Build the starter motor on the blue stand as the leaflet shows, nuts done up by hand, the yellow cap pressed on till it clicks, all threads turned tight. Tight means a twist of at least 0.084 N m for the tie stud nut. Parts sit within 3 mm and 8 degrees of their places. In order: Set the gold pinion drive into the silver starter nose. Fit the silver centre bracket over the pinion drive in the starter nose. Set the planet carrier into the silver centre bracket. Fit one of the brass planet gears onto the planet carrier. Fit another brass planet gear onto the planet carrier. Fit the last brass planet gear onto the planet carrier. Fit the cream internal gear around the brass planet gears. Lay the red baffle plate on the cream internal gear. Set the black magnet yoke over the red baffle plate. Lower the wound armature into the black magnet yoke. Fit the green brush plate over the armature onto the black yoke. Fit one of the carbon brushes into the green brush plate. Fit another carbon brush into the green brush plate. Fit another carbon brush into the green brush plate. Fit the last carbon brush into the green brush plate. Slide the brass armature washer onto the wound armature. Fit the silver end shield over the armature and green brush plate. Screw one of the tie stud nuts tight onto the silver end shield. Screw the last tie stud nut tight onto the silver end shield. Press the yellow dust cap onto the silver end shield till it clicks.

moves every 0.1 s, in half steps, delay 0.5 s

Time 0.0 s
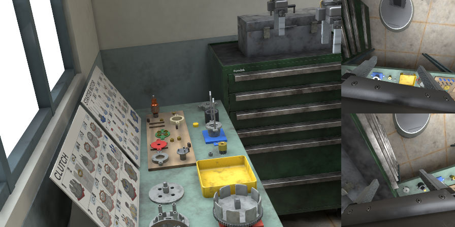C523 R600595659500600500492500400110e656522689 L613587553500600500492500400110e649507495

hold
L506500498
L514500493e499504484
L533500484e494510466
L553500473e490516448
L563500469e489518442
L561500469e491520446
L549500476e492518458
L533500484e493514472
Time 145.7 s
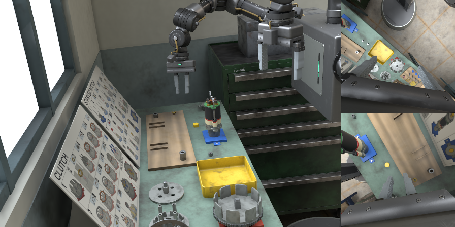C523 R493645638496596473401501516028e545561692 L561587502500600500552500415110e601522451

R498518504498492502500
hold
hold
hold
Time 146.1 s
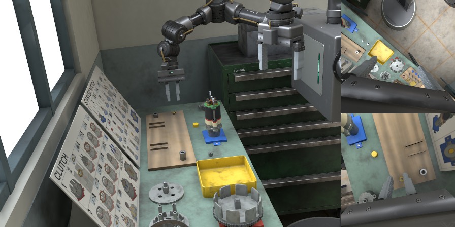C523 R485657648502593463400500496028e542572694 L561587502500600500552500415110e601522451

hold
hold
hold
R500508500
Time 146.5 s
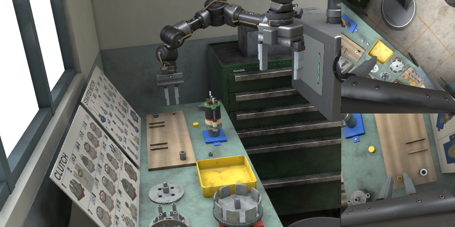C523 R485660648502593462400500493028e541574694 L561587502500600500552500415110e601522451

R500520500
R500536500
R500542500
R500538500
R500524500
R502512500
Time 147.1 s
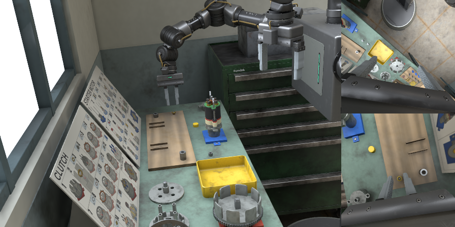C523 R485661648502593463400500493028e541575694 L561587502500600500552500415110e601522451

hold
R500500500
R500500500500500500472
hold
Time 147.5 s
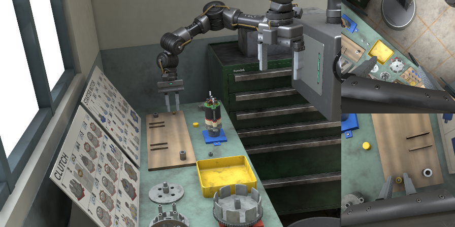C523 R485668648502593463400500493028e540579694 L561587502500600500552500415110e601522451

hold
hold
hold
hold
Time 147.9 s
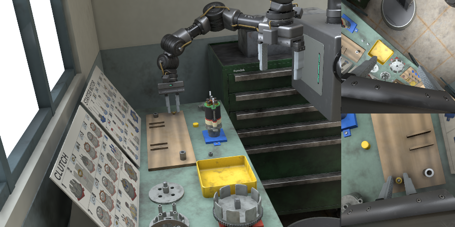C523 R485669648502593463400500493023e540579694 L561587502500600500552500415110e601522451

R500482498
R502462494500504500500
R513434475500516500500
R526418457500532498500
R537410436500550498500
R542416426500562500500
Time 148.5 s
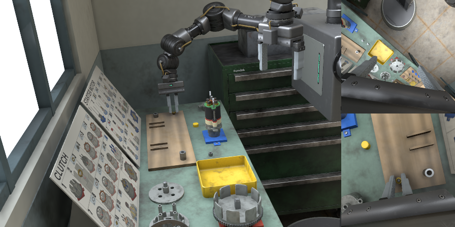C523 R485668648502593463400500493017e540579694 L561587502500600500552500415110e601522451

R546424420500568500500
R548430418498570498500e508458490
R552436413498572498500
R554440411500572498500
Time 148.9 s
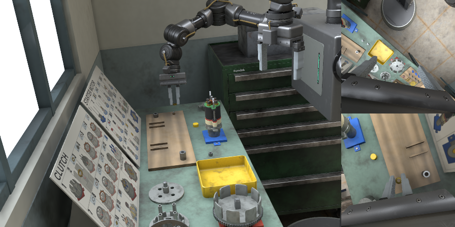C523 R489653641495593463401500513017e545572698 L561587502500600500552500415110e601522451

R556444409500572500500
R558450409500572500500
R560458407500572498500e470412367
R560464409500570498500e479412349
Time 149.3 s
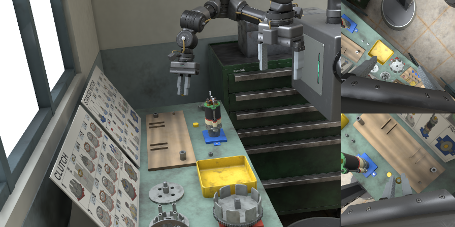C523 R499639625479593469417500556017e547564697 L561587502500600500552500415110e601522451

R556480415500564498500e491422346
R551498427498556500500e503434358
R532514454498542500500e505460396
R515520479498526500500e499486438
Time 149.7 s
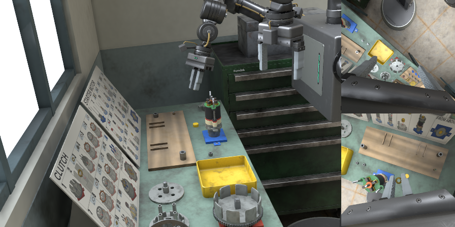C523 R510629607466593483453500588017e541550677 L561587502500600500552500415110e601522451

R504516496500512498500
hold
hold
hold
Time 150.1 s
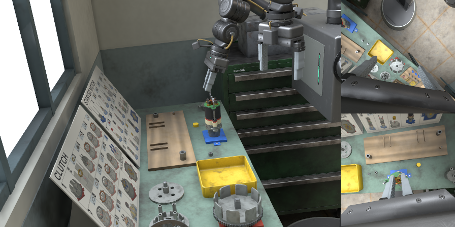C523 R520628593462592496489500599017e541537650 L561587502500600500552500415110e601522451

hold
hold
hold
R500506500
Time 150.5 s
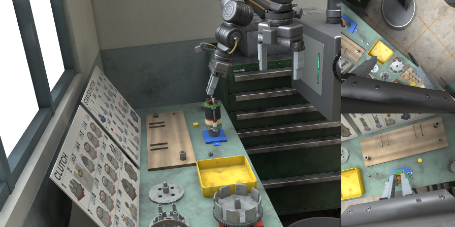C523 R520630592463593498494500600017e540537647 L561587502500600500552500415110e601522451

R502512500
R502518500
R502520500
R502522500
R500520500
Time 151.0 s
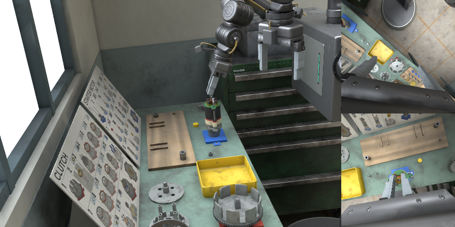C523 R520630592463593498494500600017e540537647 L561587502500600500552500415110e601522451

R500512502
hold
hold
R500500500
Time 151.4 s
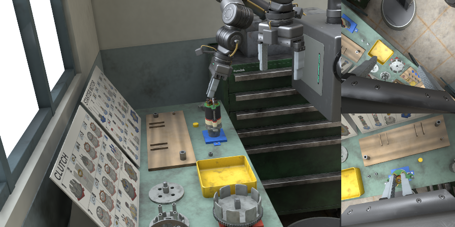C523 R521633592463593498494500600017e538539646 L561587502500600500552500415110e601522451

hold
hold
R500500500500500500510
R500500500500500500506
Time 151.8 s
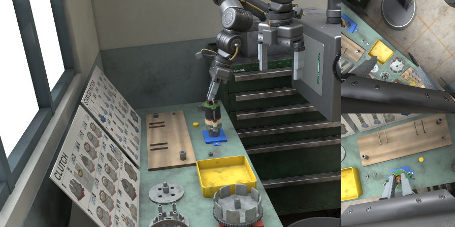C523 R520635592463593498494500600017e537540645 L561587502500600500552500415110e601522451

hold
hold
hold
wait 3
R502482500
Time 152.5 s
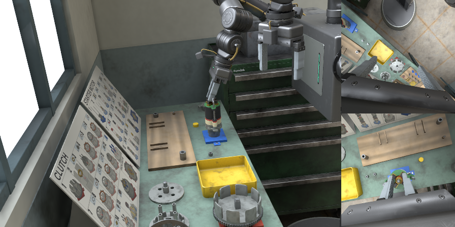C523 R520635592463593498494500600023e537541645 L561587502500600500552500415110e601522451

R500464506500504500500
R501450528500512500500
R501450554500524500500
R502474586500540500500e536466548
R501506608500554498500e532474545
R502534620500562498500e514498545
R504548618500564498540e496522548
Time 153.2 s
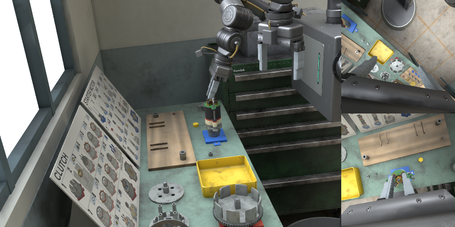C523 R520632593463593498495500600023e539539646 L561587502500600500552500415110e601522451

R504560616500566498540e484538549
R503566614500566498540e480546549
R505568610500566498540e480550551
R507568608500566498540
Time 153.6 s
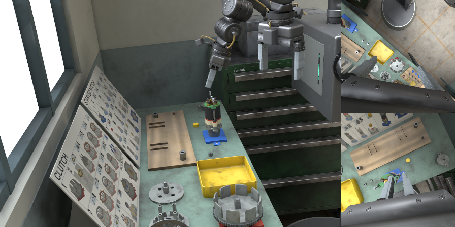C523 R521628611464593509525500597023e546533658 L561587502500600500552500415110e601522451

R507570604500566500532
R507572602500562500500
R506568592500558500500
R506558578500550500500
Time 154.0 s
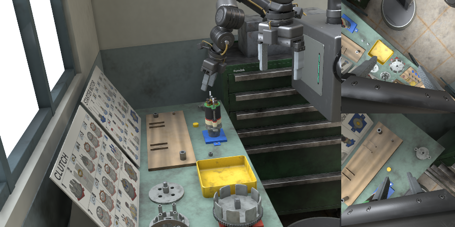C523 R521640633473593523564500577061e542541668 L561587502500600500552500415110e601522451

R505542556500536500500e504532532
R502526534500522500500
R501512514500510500500
hold
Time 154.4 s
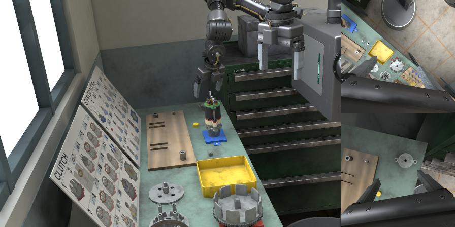C523 R522654654486594531591500542100e540554680 L561587502500600500552500415110e601522451

R500500500
hold
hold
hold
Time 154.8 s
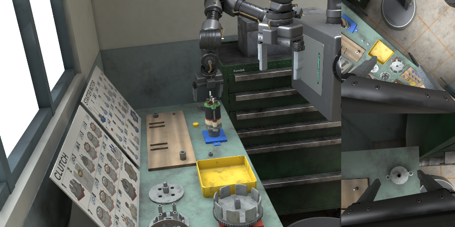C523 R523662664493594534598500520100e541559685 L561587502500600500552500415110e601522451

hold
R500508502
R498518506
R500530506
R500536502
R500534500
R500524500
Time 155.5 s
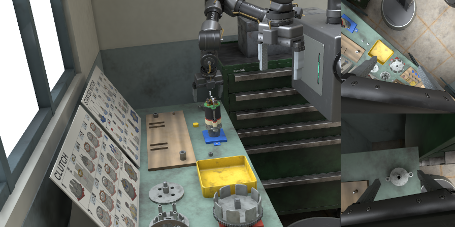C523 R523662664493594534598500520100e541559685 L561587502500600500552500415110e601522451

hold
hold
hold
R500500500500500500460
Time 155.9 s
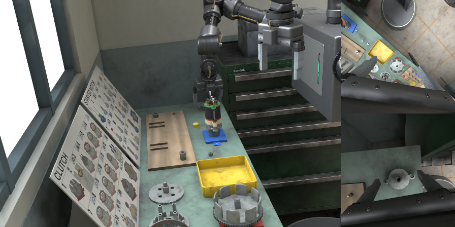C523 R523668665494594534598500520100e539564685 L561587502500600500552500415110e601522451

R500500500500500500460
R500500500500500500460
R502500500500500500460
R502500500500500500490
R500500500500500500490
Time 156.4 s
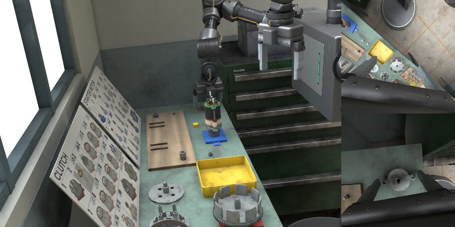C523 R523670665493594534598500520100e538565685 L561587502500600500552500415110e601522451

R500500500500500500490
hold
hold
hold
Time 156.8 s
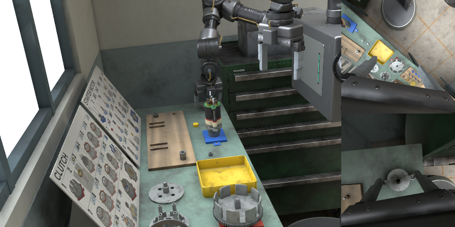C523 R523670665493594534598500520089e538565685 L561587502500600500552500415110e601522451

hold
R500484500
R500466500
R500438494500498500500
R499416482500494500500e526436495
R498406458500478500500e523426477
R497410436500462500500e518426461
R496418416500448500500e514432451
R495424406500442500500e511436445
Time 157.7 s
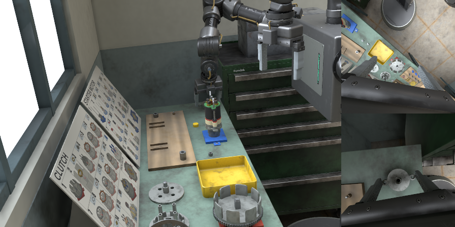C523 R523666665493594534598500520089e540561686 L561587502500600500552500415110e601522451

R495430400500438500500e511442443
R495436400500440500500e511448445
R495442394500440500500e511454445
R497444392498440500500e513458445
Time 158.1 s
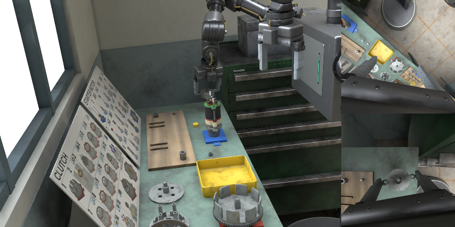C523 R522648656487594532593500537089e544547680 L561587502500600500552500415110e601522451

R497450390498440500500e511464447
R497452388498440500500e510470449
R496460384500438500500e503478446
R499468386500440500500e499484446
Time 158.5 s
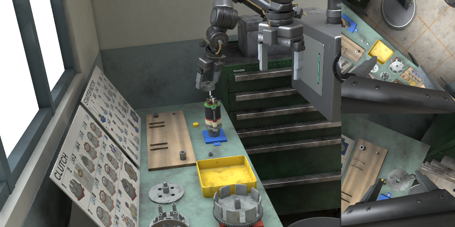C523 R521635636475594524570500571089e547536668 L561587502500600500552500415110e601522451

R499484396500446500500e492494448
R500500412498456500500e486504457
R499514442498468500500
R501520472498480500500
